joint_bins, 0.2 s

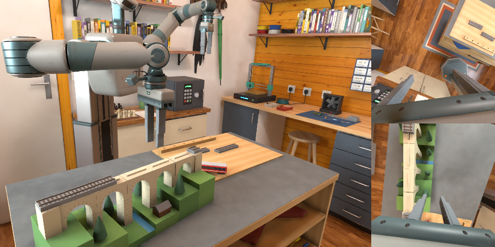R joints 92 76 -89 112 -89 93 -26, 490 -474 181, 0 -1 -100, -88 48 0, 43. L joints -5 124 30 118 -50 92 -140, 388 401 435, 0 0 -100, 0 -100 0, 128. Torso joints 778. Base. Camera 835 -1153 470, -32 90 -29, 94 35 4

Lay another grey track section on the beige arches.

124 113 130 140 125 125 157 86 128 128 128 128 128 128 128 255 128 128 128 128
